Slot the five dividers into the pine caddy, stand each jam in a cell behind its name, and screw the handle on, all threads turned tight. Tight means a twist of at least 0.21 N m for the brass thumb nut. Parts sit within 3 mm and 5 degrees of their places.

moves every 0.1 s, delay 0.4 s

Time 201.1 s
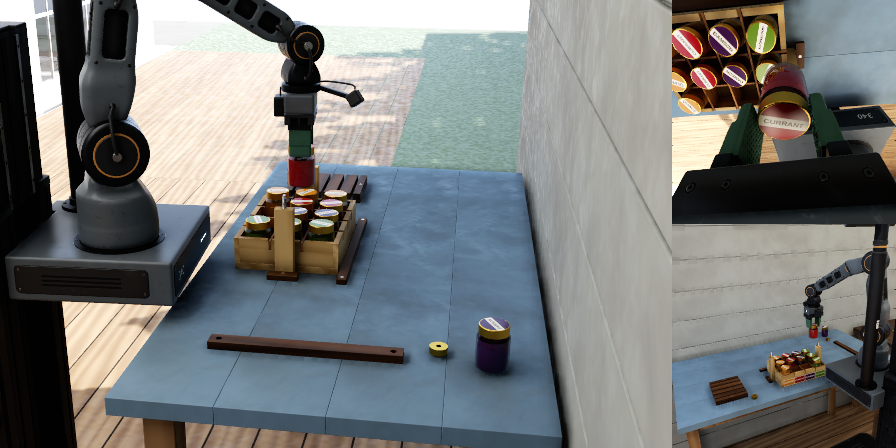C520 R484618660501600499495499400048e414532630

R481518548
R484529540500502500500
R489537530501503501500
R494535517501503501500
R497528508
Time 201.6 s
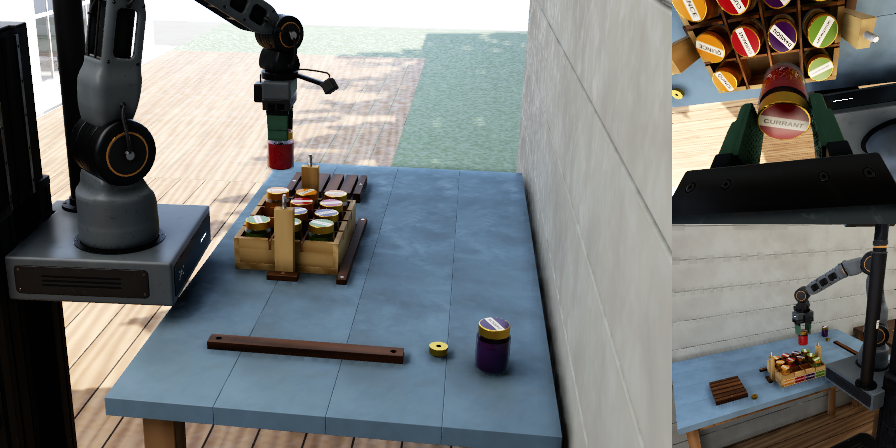C520 R473620686501600499490499400048e417533637

R499515503
R500506501
hold
hold
R501503500
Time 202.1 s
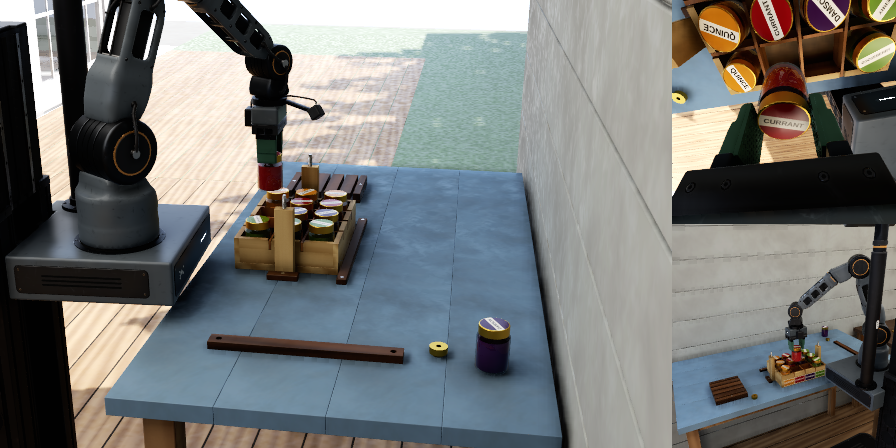C520 R469637696500600500487500401048e424536646

R502508500
R501515500
R500520500
R500527500
R500531500
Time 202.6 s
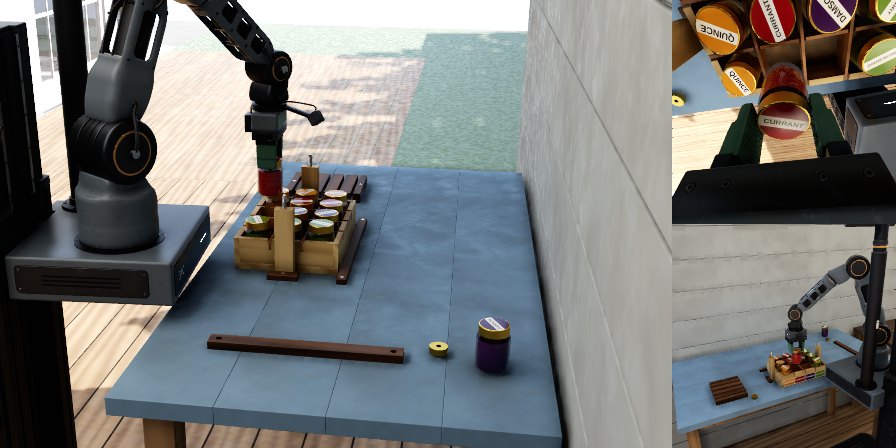C520 R469638697500600500487500401048e425537647

R500531499
R500527499500501499500
R500520499
R500513500500500500510
R500506500
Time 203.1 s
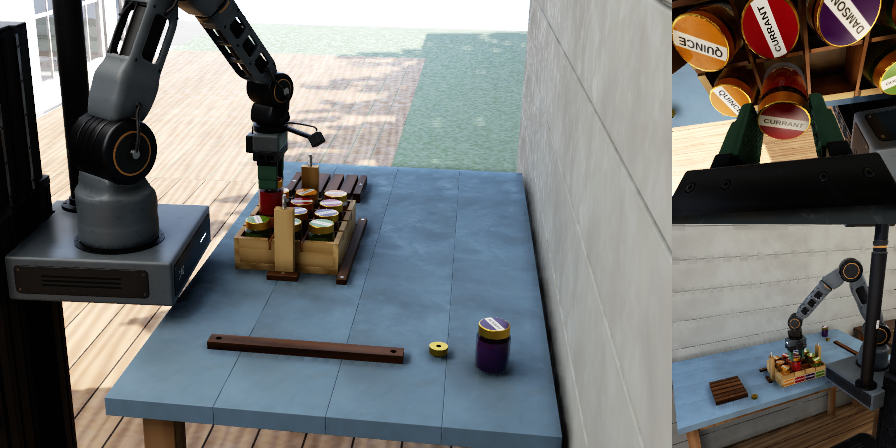C520 R469652697500600500487500401048e432541654

hold
hold
hold
hold
hold
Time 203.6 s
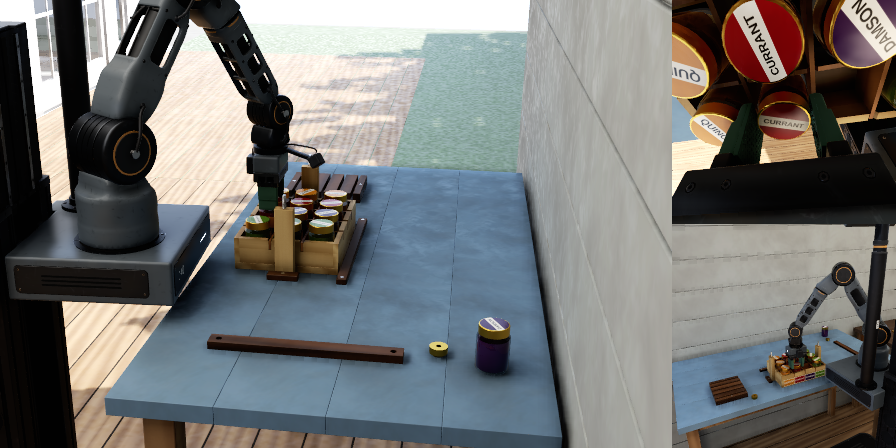C520 R469659697500600500486500401048e434544657

hold
R500489500
R501478498500500500506
R507469489500500499500
R515468479500500498500
